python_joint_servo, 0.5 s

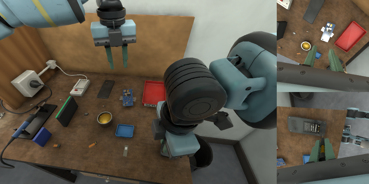R joints 141 23 -97 124 102 -81 -7, 374 -46 79, 0 1 -100, -96 -28 0, 12. L joints 143 25 -88 82 104 -101 79, 568 122 196, 0 0 -100, 35 -94 0, 32. Torso joints 267. Base. Head 8 45. Camera 236 11 410, 70 10 -71, 14 -99 0
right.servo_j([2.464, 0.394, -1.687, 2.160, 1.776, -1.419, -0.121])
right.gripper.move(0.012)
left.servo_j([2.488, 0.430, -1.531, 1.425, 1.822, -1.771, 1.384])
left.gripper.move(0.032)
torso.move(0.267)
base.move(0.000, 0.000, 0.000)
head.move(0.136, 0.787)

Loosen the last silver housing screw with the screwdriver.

right.servo_j([2.485, 0.400, -1.640, 2.144, 1.830, -1.457, -0.224])
right.gripper.move(0.000)
left.servo_j([2.488, 0.430, -1.531, 1.426, 1.822, -1.771, 1.385])
